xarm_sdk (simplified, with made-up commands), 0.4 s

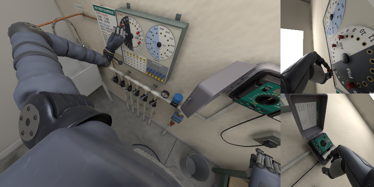R 385 -310 1084, 94 -13 -32, 35 32 88, 11, tips 15 28 125, 16 64 125, 6 44 75, -10 40 66, -21 39 60. L 549 491 1294, 77 34 54, -2 86 -51, 2, tips 16 -34 124, 16 -57 125, 6 -45 66, -10 -42 58, -21 -41 53. Base. Head 36 55. Camera 109 43 1517, 46 34 -82, 59 -81 0
right.set_servo_cartesian([384.7, -309.9, 1084.1, 110.1, 19.8, 89.4])
right.set_gripper_position(95)
right.move_thumb(15.0, 28.4, 124.7)
right.move_index(15.5, 64.3, 125.0)
right.move_middle(6.2, 44.0, 74.7)
right.move_ring(-9.7, 40.2, 66.3)
right.move_little(-21.3, 39.2, 59.7)
left.set_servo_cartesian([549.2, 490.7, 1294.2, -43.1, 41.7, -30.5])
left.set_gripper_position(16)
left.move_thumb(15.8, -34.0, 124.1)
left.move_index(15.9, -56.9, 125.4)
left.move_middle(6.0, -44.6, 66.1)
left.move_ring(-10.0, -42.1, 58.5)
left.move_little(-21.2, -40.6, 53.2)
base.move(0.0, 0.0, 0.0)
head.move(35.9, 55.1)

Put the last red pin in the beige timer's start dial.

right.set_servo_cartesian([384.4, -310.0, 1084.2, 110.1, 19.8, 89.4])
right.set_gripper_position(93)
right.move_thumb(15.6, 28.6, 124.2)
right.move_index(15.3, 64.7, 125.0)
right.move_middle(6.1, 44.0, 74.6)
right.move_ring(-9.7, 40.3, 66.8)
right.move_little(-21.1, 39.9, 59.5)
left.set_servo_cartesian([560.2, 489.9, 1294.3, -43.2, 41.7, -30.5])
left.set_gripper_position(0)
left.move_thumb(16.5, -38.2, 123.0)
left.move_index(16.4, -52.2, 124.1)
left.move_middle(6.4, -44.6, 65.8)
left.move_ring(-10.1, -42.2, 57.8)
left.move_little(-20.8, -40.5, 53.4)
